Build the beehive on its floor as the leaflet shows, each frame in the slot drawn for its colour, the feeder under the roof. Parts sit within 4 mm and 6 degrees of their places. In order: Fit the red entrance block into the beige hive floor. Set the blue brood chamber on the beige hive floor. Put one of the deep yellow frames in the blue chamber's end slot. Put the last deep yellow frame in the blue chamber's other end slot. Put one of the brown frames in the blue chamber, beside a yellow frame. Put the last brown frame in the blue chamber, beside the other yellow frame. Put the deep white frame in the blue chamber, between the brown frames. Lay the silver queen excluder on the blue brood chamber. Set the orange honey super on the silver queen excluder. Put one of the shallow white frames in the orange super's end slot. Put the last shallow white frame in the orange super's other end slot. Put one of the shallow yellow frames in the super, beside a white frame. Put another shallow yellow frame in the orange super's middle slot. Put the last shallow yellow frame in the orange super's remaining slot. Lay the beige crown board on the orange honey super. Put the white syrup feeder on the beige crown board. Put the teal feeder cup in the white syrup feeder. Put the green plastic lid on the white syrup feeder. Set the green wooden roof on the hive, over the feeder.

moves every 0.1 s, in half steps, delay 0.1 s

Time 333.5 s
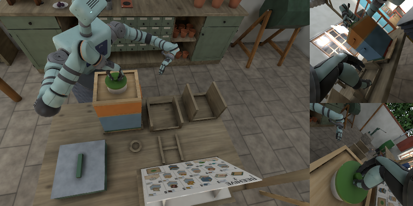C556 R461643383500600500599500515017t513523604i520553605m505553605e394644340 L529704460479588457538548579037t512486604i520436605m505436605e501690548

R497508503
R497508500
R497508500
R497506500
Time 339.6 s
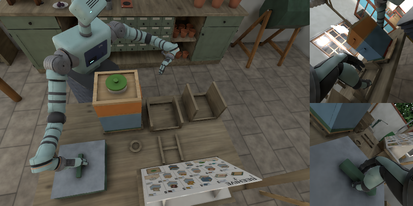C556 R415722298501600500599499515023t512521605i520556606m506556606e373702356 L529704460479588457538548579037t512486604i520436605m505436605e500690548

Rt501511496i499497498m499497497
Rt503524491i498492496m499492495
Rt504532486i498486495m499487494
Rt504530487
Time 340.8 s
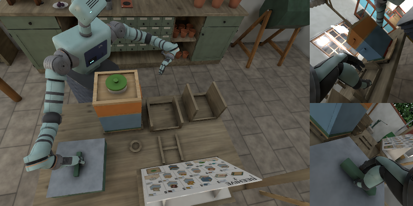C556 R415712297500600500599500515016t513524604i520553605m504553604e370698353 L529703460480588457538548579037t512486604i520436605m505436605e500690548

hold
hold
hold
Rt502531486
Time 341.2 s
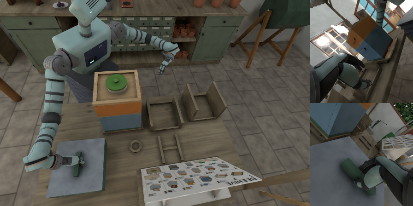C556 R415712297500600500599500515016t513524604i520553605m504553604e370698353 L529703459479588457538548579037t512486604i520436605m505436605e500690548

hold
hold
hold
B498503497
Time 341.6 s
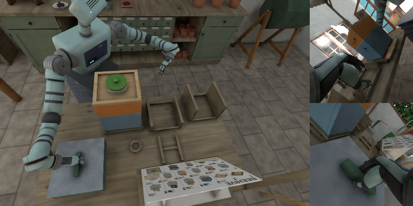C556 R415712297500600500599500515016t512525604i520553605m504553604e370698353 L529703459479588457538548579037t512486604i520436605m505436605e500690548

B493511490
R499488507 B487522479
B480533469
B475543461
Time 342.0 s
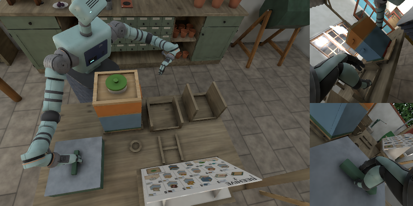C556 R408712304500600501599500511016t512525604i520553605m504553604e363698365 L528704460478588458542547578037t512486604i520436605m505436605e505690552

B472549455
B470552452
B470552452
B472548455
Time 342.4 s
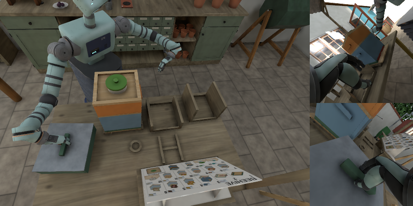C556 R387711329500600500600500497016t512525604i520553605m504553604e351698395 L528703468472588461552548571037t512486604i520436605m505436605e518690560

B476541461
B481533469
B487523479
B493511490
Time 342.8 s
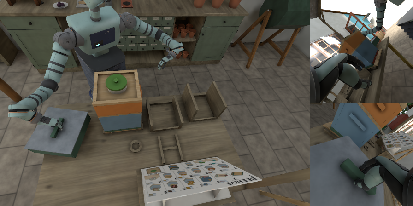C556 R373711350500600500599500486016t512525604i520553605m504553604e345698417 L528704472468588464559548565037t512486604i520436605m505436605e527690564

hold
R494498497
hold
hold
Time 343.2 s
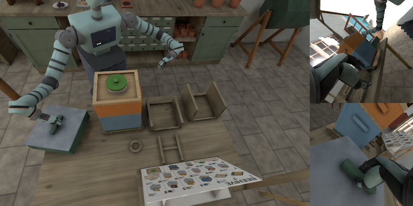C556 R371712351500600500599500485016t512525604i520553605m504553604e345698418 L528704472467588465560548564037t512486604i520436605m505436605e528690565

R501486507499500501500
hold
hold
hold
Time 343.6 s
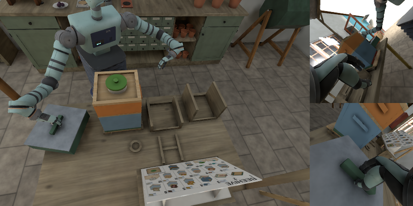C556 R371712352500600500599500485016t512525604i520553605m504553605e345698418 L528703472468588465560548564037t512486604i520436605m505436605e528690565

R500466503500504500500
R500434506500510500500
R500410506500514500500
R500398503499516499500e480454480
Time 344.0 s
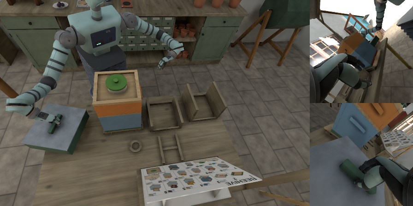C556 R371704352500600500598500480016t511525604i520553605m504553604e340693416 L528703472468588465560548564037t512486604i520436605m505436605e528690565

R500388503499518499500e481446479
R500384503500518500500e479436479
R500382503500518500500
R501382504500520500500
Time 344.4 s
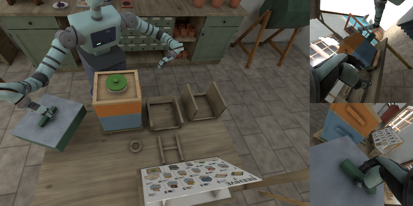C556 R371681351500600500594500467016t511525604i520553605m504553604e335679412 L528704472467588465560548564037t512486604i520436605m505436605e528690565

R500382506499520499500
R500384506499518499500e497424486
R506384506499520499500
R513386507500520500500
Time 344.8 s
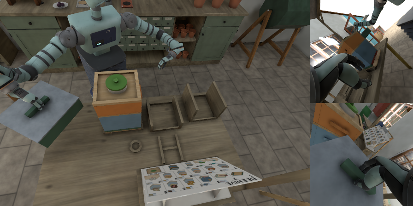C556 R372656352500600500589500454016t511525604i520553605m504553604e332660409 L528703472468588465560548564037t512486604i520436605m505436605e528690565

R521388512500522500500
R534390517499524499500e523422491
R548398522499524499500e534432488
R561408526499524499500e539442485
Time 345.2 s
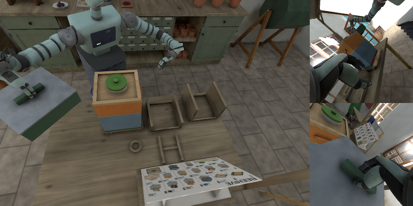C556 R378634354500600501579501439016t511525604i520553605m504553604e336642407 L528703472468588465560548564037t512486604i520436605m505436605e528690565

R574418530499524499500
R584430534499524499500
R592444537496522499500
R597456538496520499500
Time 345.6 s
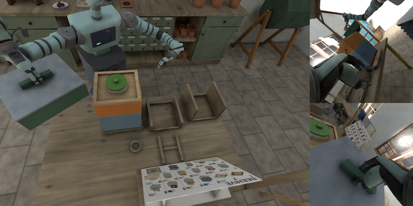C556 R394619360499600501566501425016t511525604i520553605m504553604e346631405 L528704472467588465560548564037t512486604i520436605m505436605e528690565

R599466538499520499500e571468488
R601472540500520497500e575472489
R601476540499518499500e575470495
R599476541499518499500t504531486i497483494e578466500
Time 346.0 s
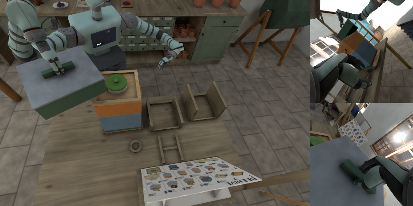C556 R417613367500600500554500416016t511525604i520553605m504553604e360623404 L528703472468588465560548564037t512486604i520436605m505436605e528690565

R599482541499520499500
R599484541499520499500
R598496540499520499500e575466517
R598506537500524497500
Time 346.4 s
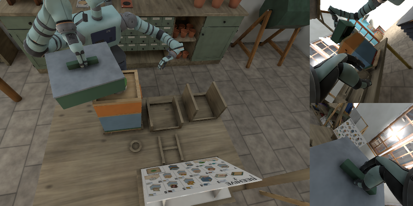C556 R439611376499600500540500408016t511525604i517553605m504553604e377615406 L528704472467588465560548564037t512486604i520436605m505436605e528690565

R590524534501526499500
R575540532500524500500
R551552522499520499500
R527552512499516499500
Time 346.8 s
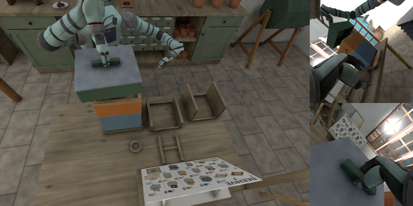C556 R459619382499600500522500403016t512525604i517553605m504553604e389613409 L529704472467588465560548564037t512486604i520436605m505436605e528690565

R506544506499510499500
R497530503501506499500
R496512501
R497498503500500500500
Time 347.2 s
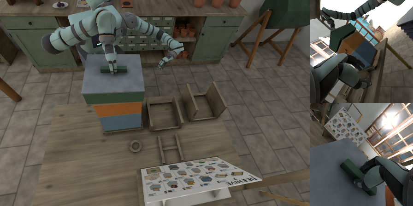C556 R461628383500600499515499401016t512525604i517553605m504553604e389616408 L528704472467588465560548564037t512486604i520436605m505436605e528690565

hold
hold
hold
hold
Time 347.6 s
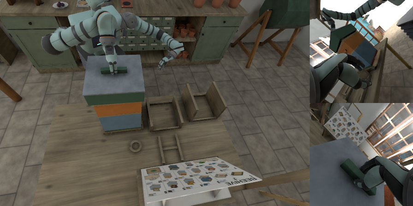C556 R461629383500600499515499401016t512525604i517553605m504553604e389616408 L529704472467588465560548564037t512486604i520436605m505436605e528690565

R493492501
R490492502
hold
Rt503530486i500483493m501486493
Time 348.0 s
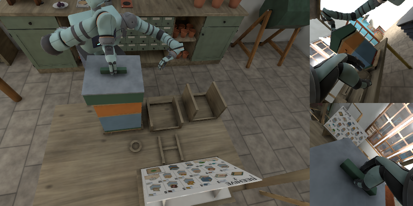C556 R461629383500600499515499401016t512525604i517553605m504553604e388616408 L528704472467588465560548564037t512486604i520436605m505436605e528690565

hold
hold
R497492503
R499496504
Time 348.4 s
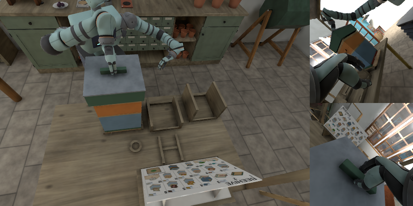C556 R461629383500600500515500401016t511524604i519552605m506553605e388616408 L528704472467588465560548564037t512486604i520436605m505436605e528690565

R499502504499498499500
R499504504
R496504504500498500500e504520493
R496502504e503518494
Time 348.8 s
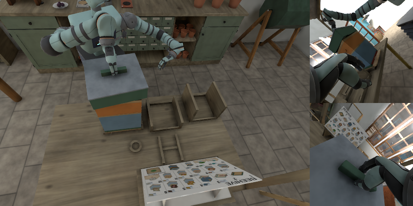C556 R461631383500600499516499401016t509525604i519552605m507554605e388618407 L528704472467588465560548564037t512486604i520436605m505436605e528690565

R497506503e503510497
R496492501500500500500t507530486m498485493e508504500
R497492503e506506500
Re503504500
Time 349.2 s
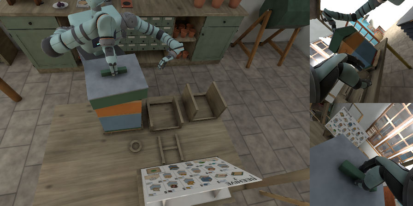C556 R461631384500600499517499401016t509525604i519552605m506554605e388619406 L528704473467588465560548564037t512486604i520436605m505436605e528690565

hold
R496494501
hold
hold
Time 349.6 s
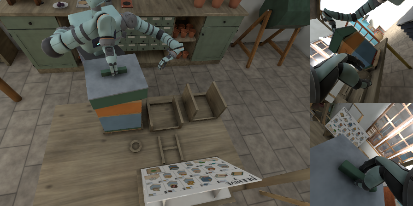C556 R461631384500600499517499401016t510525604i519552605m506554605e388619406 L528704472467588465560548564037t512486604i520436605m505436605e528690565

R496486501
R496480501t508530486i498484493m499484493
R496480501
hold
R496490504
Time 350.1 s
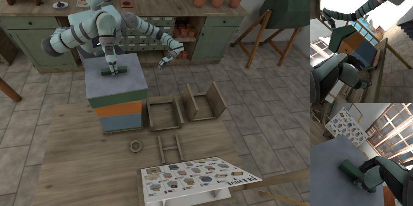C556 R461629383500600499517499401016t512525604i520552605m507554605e389618407 L528704472467588465560548564037t512486604i520436605m505436605e528690565

hold
hold
hold
hold
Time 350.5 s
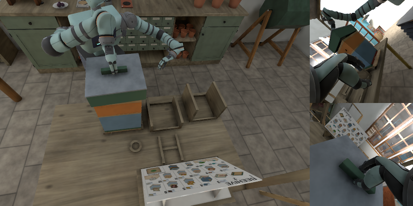C556 R461629383500600499517499401016t513524604i520552605m507553605e389618407 L528704472467588465560548564037t512486604i520436605m505436605e528690565

hold
hold
hold
hold
